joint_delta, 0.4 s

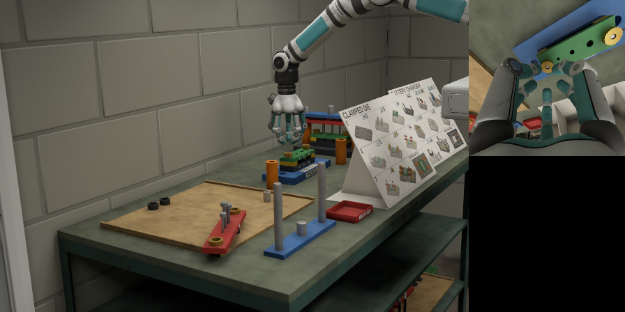R joints 5 63 64 0 54 165, 738 -53 135, -1 0 -100, -99 -17 1, 37, tips 0 -27 146, 25 -8 146, 15 21 147, -15 22 147, -25 -8 146. Torso joints 863. Base. Camera -250 1588 544, 58 -78 -23, -81 -59 -4

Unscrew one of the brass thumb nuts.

R500516496499481520501i500500500m500500500r500500500l500500500 B500500500
